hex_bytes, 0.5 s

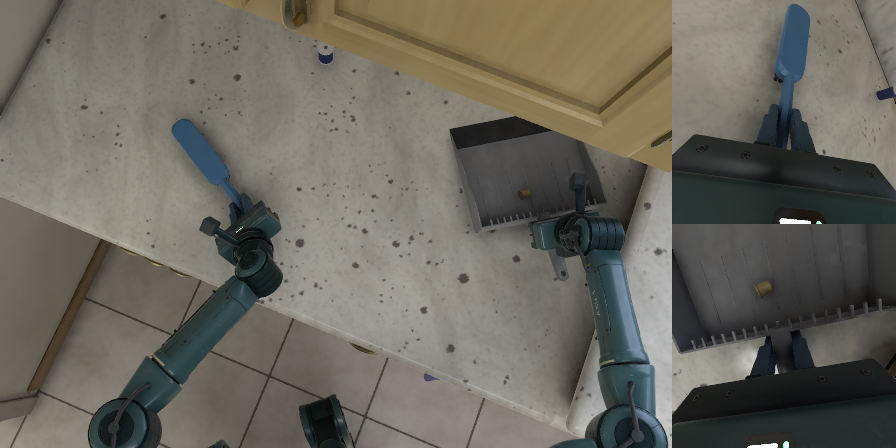R 401 1120 213, -6 96 27, 98 0 20, 22. L -170 1111 250, -26 67 69, 76 -30 57, 18. Camera 1149, 1 98 19, 100 -1 0

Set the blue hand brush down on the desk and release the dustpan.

7FF8058187FB7E47FD74F8008008008027F77FE799
